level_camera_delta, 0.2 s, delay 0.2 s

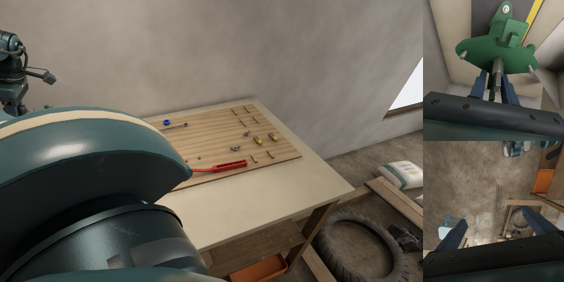R 489 188 -205, 0 100 0, -58 0 81, 110. L -559 335 493, -31 94 -12, 36 0 -93, 27. Base. Head 54 40. Camera 556, 0 64 76, 100 0 0

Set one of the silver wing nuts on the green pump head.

R500500500 L502465500500500500505 B500500500 E500500
